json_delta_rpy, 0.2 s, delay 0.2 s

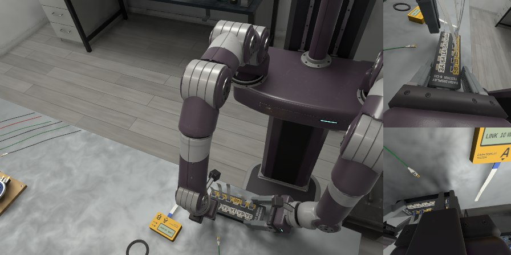R 426 -199 840, -27 0 -96, -2 -100 0, 14. L 374 -67 828, -1 -83 -56, -100 2 0, 70. Base. Camera 757 -14 1685, -56 -32 -76, -39 92 -10

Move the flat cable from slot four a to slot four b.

{"left": {"grip": 0.63}}
